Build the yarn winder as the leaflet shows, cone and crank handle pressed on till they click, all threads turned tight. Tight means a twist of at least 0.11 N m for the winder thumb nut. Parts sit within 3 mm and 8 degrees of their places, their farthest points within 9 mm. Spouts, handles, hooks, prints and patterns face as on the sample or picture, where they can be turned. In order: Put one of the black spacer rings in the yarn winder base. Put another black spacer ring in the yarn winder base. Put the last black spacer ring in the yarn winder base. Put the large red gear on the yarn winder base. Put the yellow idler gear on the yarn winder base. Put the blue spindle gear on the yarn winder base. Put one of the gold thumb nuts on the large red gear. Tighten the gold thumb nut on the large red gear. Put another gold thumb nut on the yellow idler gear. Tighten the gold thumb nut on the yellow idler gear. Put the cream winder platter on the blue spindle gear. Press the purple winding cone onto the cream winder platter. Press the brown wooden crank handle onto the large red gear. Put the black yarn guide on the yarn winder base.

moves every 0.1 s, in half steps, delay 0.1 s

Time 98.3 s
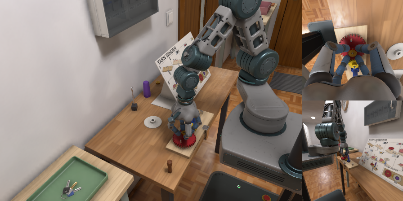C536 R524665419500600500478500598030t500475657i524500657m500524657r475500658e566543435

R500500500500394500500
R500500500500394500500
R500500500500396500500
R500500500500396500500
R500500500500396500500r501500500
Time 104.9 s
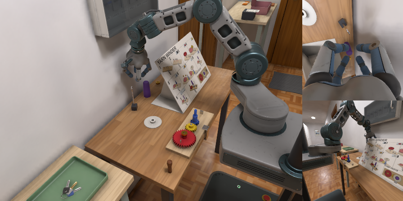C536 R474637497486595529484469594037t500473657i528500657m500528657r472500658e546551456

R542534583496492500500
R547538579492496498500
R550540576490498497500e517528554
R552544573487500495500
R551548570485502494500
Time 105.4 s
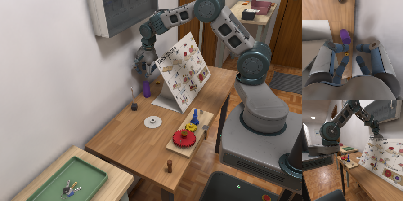C536 R486647520485596523477474594037t500473657i528500657m500528657r472500658e552557471

R546552567484502492500
R544556566482502491500
R539562563481500490500
R535562559483500489500
R522552543487500491500
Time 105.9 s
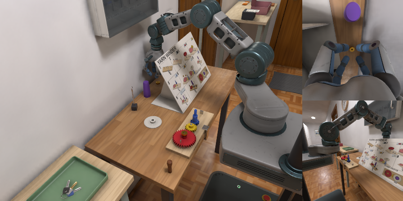C536 R498662537494600507476492597037t500473657i528500657m500528657r472500658e549571487

R513534527492500494500
R507516513495500497500
R503506504
hold
hold
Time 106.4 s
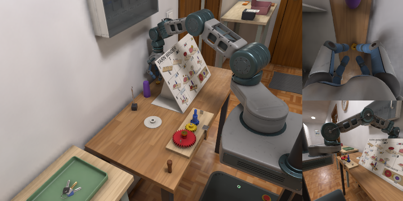C536 R501668542498600501476499597037t500473657i528500657m500528657r472500658e547577492

hold
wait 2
R499498502
hold
R497500501
hold
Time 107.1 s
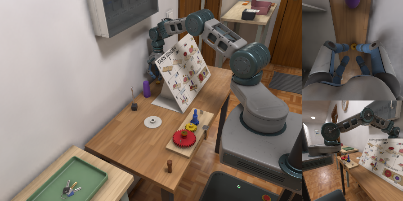C536 R500668542497600501476499597037t500473657i528500657m500528657r472500658e547577492

R500500500
hold
R499506502
R495520502499500497500
R490532502
R488534501499500497500
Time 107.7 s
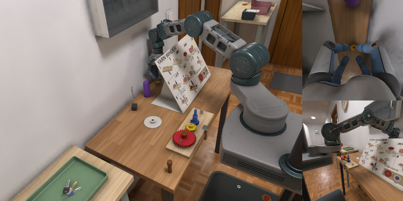C536 R500671542499600500476499597037t500473657i528500657m500528657r472500658e546578492

R495528502499500497500
R497522501
R500520500t500504500i496500500m500495500r506500499
R500520500
R500516500t500504500r506500499
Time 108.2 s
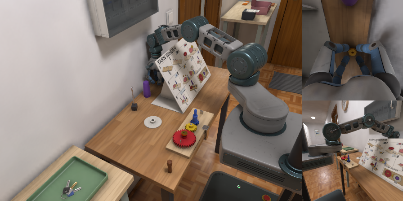C536 R499678542500600500476500597033t500474657i526500657m500526657r475500658e543584493

Rt500504500i496500500m500495500r505500500
Rt500504500m500496500r504500500
R501504498t500504500i496500500m500495500r504500500
Rt500505500i496500500m500495500r505500500
Rt500501499i499500499m500498499r502500499
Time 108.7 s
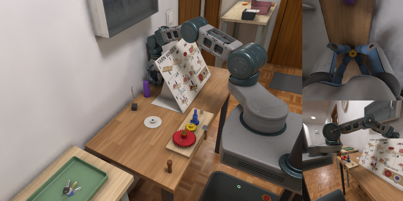C536 R499679542500600500476500597022t500480658i521500658m500520658r481500658e543585493

R500502500t500504498i495500497m500494497r506500497
R500498500t500506496i490500495m500489494r510500494
R498484499t500508496i488500495m500488494r512500494e503496499
R500466496t500507497r511500495e510482494
R499446486504502505500i490500495e522456484
R496430473507502508500
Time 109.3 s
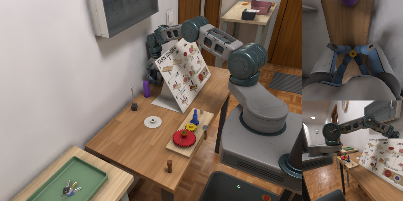C536 R499675542500600500476500597020t500481657i520500657m500519657r482500657e545580492

R487422457511500513500
R476424447514500516500
R465428441514500516500
R460432438515500515500
R452438436515500515500
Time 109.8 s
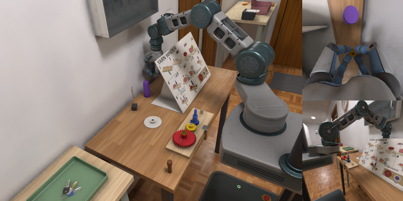C536 R493655530487598512478485596020t500481657i520500656m500519657r482500657e553561478

R450442433514500512500
R451446429511498508500
R453452426511496506500e500478448
R455458422511496501500e491482448
R460462418509496496500
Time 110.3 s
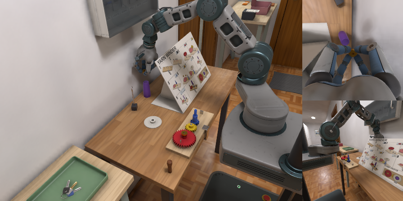C536 R481642514478595522478473594020t500481657i520500656m500519657r482500657e553553467

R462472410506494489500
R470482407503492486500
R487496405502492483500
R503504404499492484500
R523512408496494486500
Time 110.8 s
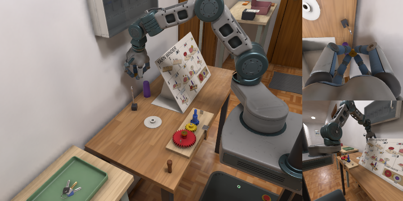C536 R474636489487596526470471591020t500481657i520500656m500519657r482500657e547549452

R542516416493494487500
R558518424492496489500
R565518428491496491500
R570520431490494493500
R572520436491494495500e555486490
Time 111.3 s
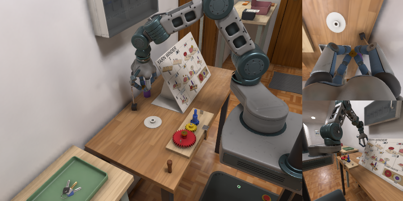C536 R486641468494598520463479590020t500481657i520500656m500519657r482500657e555545446

R574520437491494495500e556490489
R576520438489496494500
R575522440489494494500
R575522443489494494500
R578522442491494495500
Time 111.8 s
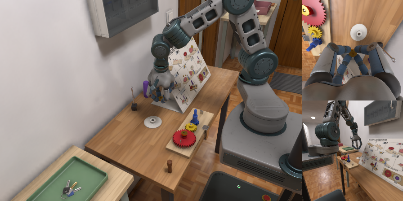C536 R506646451497599513457487590020t500481657i520500656m500519657r482500657e569541444

R577524444491494495500
R575528447490494497500
R575532452488494496500
R567534463488494496500
R552532473490494497500
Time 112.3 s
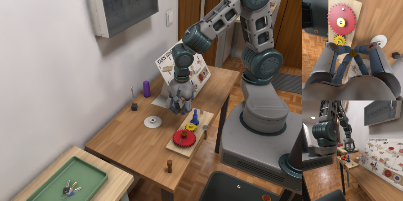C536 R524653439499600506453495588020t500481657i520500656m500519657r482500657e577539442

R540528485494494499500
R530524491496496500500
R516514495496498500500
hold
hold
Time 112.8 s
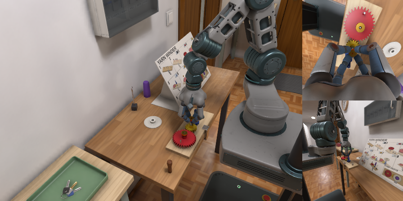C536 R534660434500600500449500586020t500481657i520500656m500519657r482500657e579539441

R500506500
R502512501
R502512501
R500510500
R500516500
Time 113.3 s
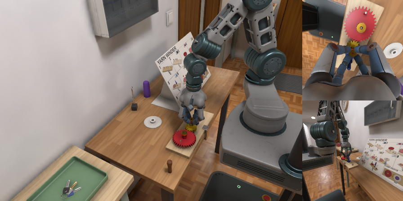C536 R534661434500600500449500586020t500481657i520500656m500519657r482500657e578539441

R500522500
R500516500
hold
hold
hold
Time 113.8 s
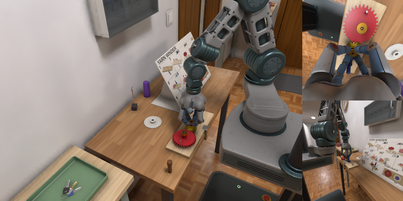C536 R534665434500600500449500586020t500481657i521500656m500519657r482500657e575540441

R500502500500530500500t500509496i486500494m500484492r515500492
R500502500500562500500t500510495i485500493m500483491r517500491e506506497
R500502500500578500500
R500502500500574500500
R500502500500548500500
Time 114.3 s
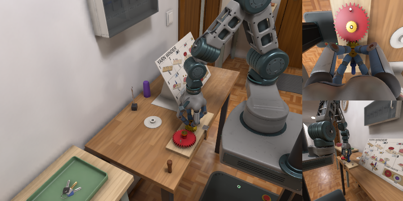C536 R534665434500600500488500599019t500481656i520500656m500519657r482500657e576541440

hold
R500502500500504500500
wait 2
Rt500506497i495499498m500488494r505499498
Rt500487505i510500504m500508504r481500507
Rt500461508i557500507m500542508r438500506
Rt500438504i595500488m500558506r412500493
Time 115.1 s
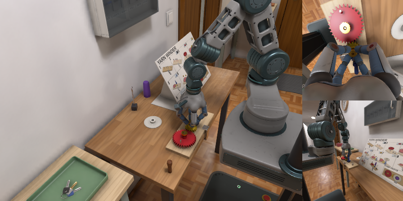C536 R534665434500600500502500600021t500479657i521500657m500519657r480500658e576541440

Rt500443497i584500483m500563498r419500481
Rt500464494i556500475m500542494r449500479
Rt500482495m500525493r476500485
Ri511500491r487500490
Ri506500495r492500493
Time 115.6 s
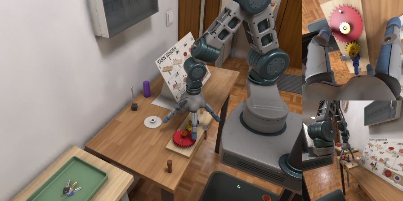C536 R534665434500600500502500600160t500410659i618500643m500589659r385500646e576541440

Rt500511499m500490499r494500494
R499504502
R497506501500476500500t500510499m500489500r498500498
R497504501500432500500t500511500m500489500
R500500500500398500500t500512500m500488500
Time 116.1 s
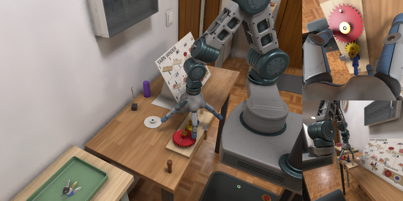C536 R534666434500600500490500600144t500419657i624500638m500581658r376500638e574542441

R500500500500384500500t500512500m500489500
R500500500500384500500t500511500m500489500
R500500500500384500500t500512500m500489500e500500500
R500500500500384500500t500512500m500489500
R501500498502384501500t500512500m500489500
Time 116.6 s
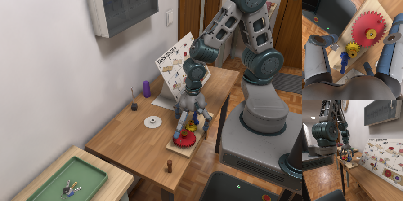C536 R533666434500600500415500552112t500436658i624500638m500567658r376500638e573541441

R498500499502384501500t500512500m500489500e501500498
R500500500500384500500t500512500m500488500
R502498501500410500500t500512500m500488500
R499500502500454500500t500512500m500488500
Rt500513500m500487500
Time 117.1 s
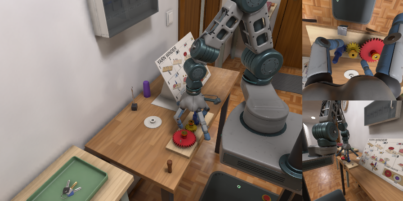C536 R534666434500600500411500454073t500456658i624500638m500548658r376500638e573540441

Rt500513500m500487500
Rt500506500m500494500
Rt500506500m500494500
Rt500506500m500494500
hold
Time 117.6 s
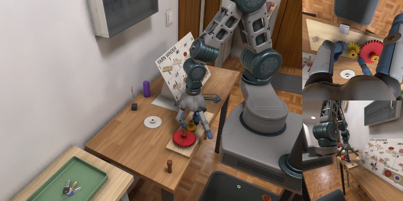C536 R534666434500600500412500453048t500470658i624500638m500536658r376500638e573540441

Rt500506500m500494500
Rt500506500m500494500
Rt500506500m500494500
Rt500506500m500494500
Rt500506500m500494500
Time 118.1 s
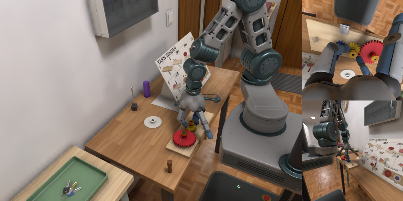C536 R534666434500600500412500453029t500479658i624500638m500527658r376500638e573540441

Rt500501499m500494499
Rm500494499
Rt500504498m500498499
Rt500508497i499500501m500494497r502500502
Rt500511496i496500504m500490495r507500506
Rt500511495i493500506m500488494
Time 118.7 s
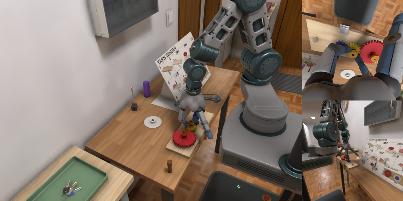C536 R534666434500600500412500453020t500482658i623500639m500521658r377500639e573540441

Rt500510496i493500506r507500505
Ri493500506r507500505
Ri493500505r507500505
Ri493500505r507500505
Rr507500505
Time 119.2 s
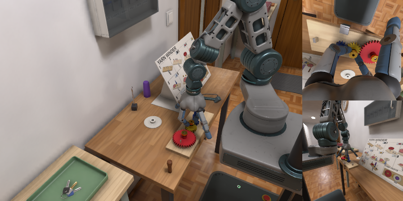C536 R534666434500600500412500453019t500483658i614500646m500521657r386500646e573540441

Ri493500504r507500505
R498500499500508500500r507500504
R498500499500546500500i494500503r507500504
R498498499500588500500i494500503
R498498499500612500500i494500503r505500502e511506497
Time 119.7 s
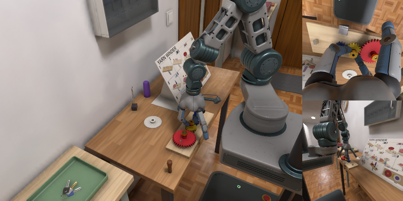C536 R534666434500600500407500464019t500483658i605500652m500521657r397500653e573540441

R498500499500618500500i494500503r504500502
R498500499499618502500
R497500501500618500500
R497498501500616500500
R497498501502616501500t500508496m500491496r501500500
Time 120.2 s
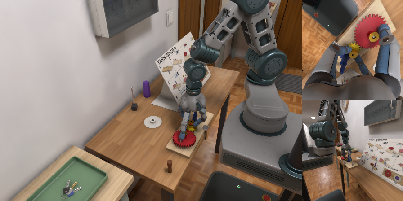C536 R534666434501600500421501561019t500483658i598500655m500521657r402500656e574542440

R496498503502618501500t500503499m500497499r501500500e514506494
R498500504500602500500t500499500i501500500m500501500r499500500
R498500504499524502500t500497500m500503500r499500500
R498500504499440502500t500496499m500506500
R499500502500394500500t500493499i512500493m500505500r488500493
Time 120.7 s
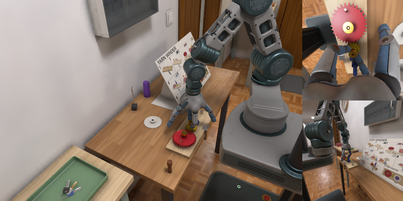C536 R534666434500600500488500599023t500480659i599500655m500522657r401500656e576543440

R502500501500384500500i518500488m500502500r482500489
R500500500500384500500i518500488r482500488
R500500500500384500500t500500499i514500490m500499500r486500490
R500500500502384501500t500502500i509500493r490500492
R501500498502384501500t500505500i507500494m500496500r493500494e496498498
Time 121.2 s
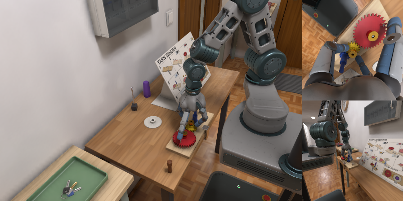C536 R534666434500600500406500534033t500474657i619500642m500525657r382500643e574541441

R501500498500384500500m500496500
R500500500500400500500t500505500i502500498m500496500r498500498
R499500502500476500500t500505500m500496500
R500500500501560498500t500505500m500495500
R500498500500608500500t500500499e511506497
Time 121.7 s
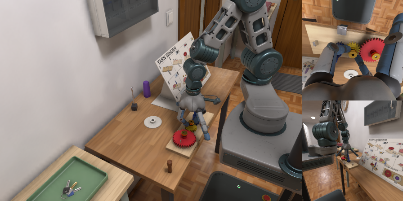C536 R534666434500600500404500473023t500480658i624500638m500521657r376500639e573540441

R500500500500616500500t500503498i499500501m500496498
R500500500500616500500t500507496i495500504m500492495r502500502
R500500500500616500500t500510496i493500506m500488494r507500506
R500500500500618500500m500488494
R500498500500618500500t500506497i496500503m500492496r504500504
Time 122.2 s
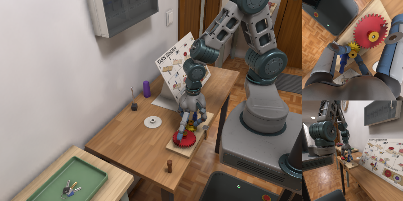C536 R534666434500600500421500561020t500481657i620500641m500520657r378500640e574541440

R499498502500616500500t500502499i501500499m500497499r498500498e512508495
R499500502500600500500t500498500i504500497m500501500r495500496
R500498500499524502500t500497500m500504500
R500500500500438500500t500497500m500504500
R500500500500392500500
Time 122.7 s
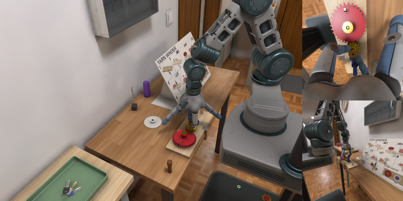C536 R534666434500600500488500599024t500478657i621500641m500521657r379500641e576543440

R500500500500384500500t500498500i501500499m500502500r499500499
R500500500500384500500i501500498r499500499
R500500500500384500500t500499500i502500498m500501500e497498501
R500500500500384500500t500499500r499500499
R500500500500384500500t500505500m500496500r499500499
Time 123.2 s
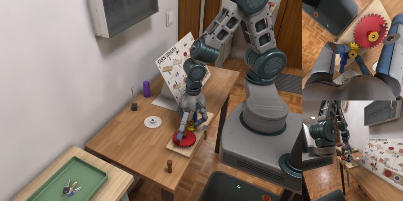C536 R534666434500600500410500543030t500476657i623500640m500524657r377500639e574541441

R498500499500384500500i501500499r499500499
R500500500500400500500t500505500m500496500
R502500501500476500500t500501500m500495500
R500500500500560500500t500501500m500499500
R500500500500608500500t500504498i499500500m500494497r501500500e511508497
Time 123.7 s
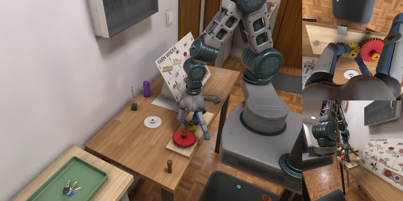C536 R534666434500600499406500466023t500480658i624500638m500521658r376500639e573540441

R500500500500618500500t500507497i496500503m500490495r504500503
R500500500500616500500t500509496i493500506m500488494r507500506
R500500500500616500500i493500505r507500505
R500498500500616500500i493500505r507500505
R500498500500616500500t500506497i496500503m500492496r504500503
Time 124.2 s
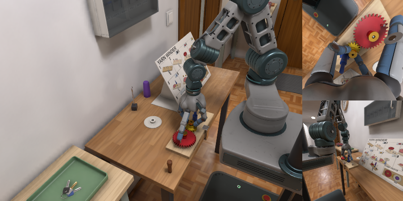C536 R534666434500600500421500561020t500481657i618500643m500519657r382500643e575541440

R497500501500616500500t500502499i502500499m500497499r498500499e509508496
R499498502500602500500t500499500i504500497m500501500r496500497
R499498502500524500500t500497500i504500497m500504500r496500497
R499500502500438500500t500496500m500504500
R498500499500392500500
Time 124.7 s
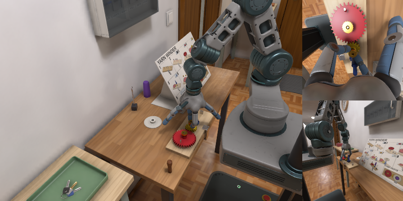C536 R534666434500600500481500598025t500478658i618500643m500521657r382500643e576542440

R501500498500384500500
R500500500500384500500t500499500i502500498r498500498
R500500500500384500500i503500497m500501500r497500497
R500500500500384500500i504500497r496500497e497498501
R500500500500384500500t500505500i504500497m500496500r496500497
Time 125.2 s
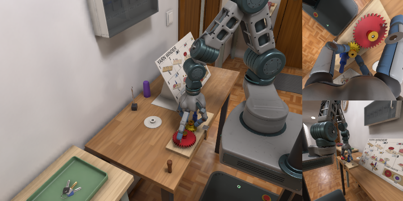C536 R534666434500600500410500543030t500475658i620500641m500524657r380500641e574541441

R502500501500384500500
R500500500500392500500t500505500
R500500500501430498500t500505500m500496500
Rt500502499m500498499
R500500500500496500500t500504498i498500502m500493497r502500502
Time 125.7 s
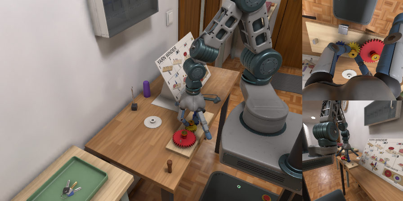C536 R534666434500600500411500455023t500480658i624500638m500521658r376500638e573540441

Rt500507496i494500505m500489494r505500505
Rt500508496i493500506m500488494r507500506
R500500500500526500500t500508496i493500506m500488494r507500506
R500500500500570500500i493500505r507500506
R500500500500602500500i493500505r507500505e511506497
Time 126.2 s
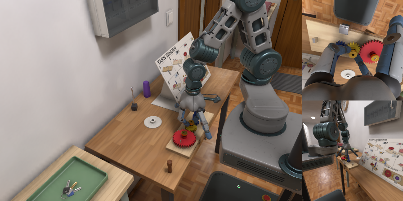C536 R534666434500600500409500458020t500481657i618500643m500520657r382500643e573540441

R500498500500614500500i493500505r506500505
R500498500500616500500i493500505r505500504
R500500500500616500500i493500505r506500504
R500498500500616500500i493500504r502500502
R500498500500618500500i497500502m500489495
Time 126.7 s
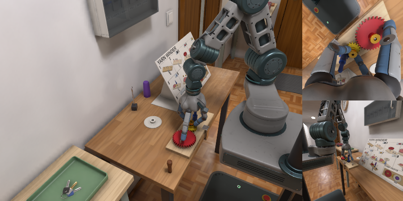C536 R534666434500600500415500552020t500481657i608500651m500520657r391500650e574541440

R497500501500618500500t500504499i500500499m500494498e512506495
R497498501500616500500t500501500i503500498m500500499r499500499
R500498500500566500500t500498500m500503500
R499500502500478500500t500497499m500504500
R499500502500410500500
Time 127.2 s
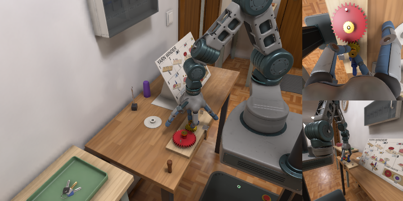C536 R534666434500600500488500599024t500479658i607500651m500521657r391500650e576542440

R500500500499386502500m500501500
R501500498500382500500
R500500500500384500500t500499500i503500498r497500498
R500500500500384500500t500498500i510500493m500501500r493500495
R500500500500384500500i513500491e497500501
